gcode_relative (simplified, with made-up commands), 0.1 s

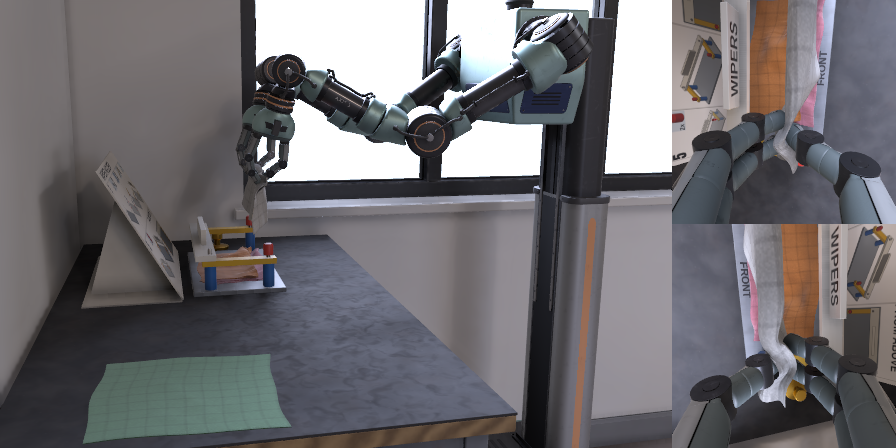R 676 -94 231, 24 19 -95, 97 2 24, 0, tips 0 -7 147, 12 7 148, -12 7 148. L 673 75 232, 24 -17 -95, -97 -2 -24, 0, tips 0 7 146, 12 -5 147, -12 -7 147. Base. Camera 833 1584 426, -21 -96 -19, -98 21 1

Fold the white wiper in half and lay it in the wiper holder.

M100 (base) 0.8 -2.4 0.0
